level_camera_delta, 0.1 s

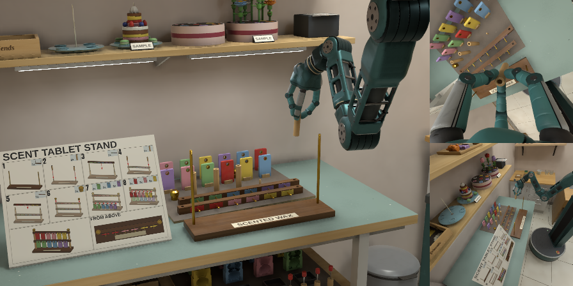R 243 380 1597, -18 96 20, 66 27 -70, 12, tips 0 -14 152, 12 7 152, -12 7 152. Base. Camera 667, -1 28 96, 100 3 0

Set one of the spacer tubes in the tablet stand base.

R529467462499494500488t500508496i489495494m511495494
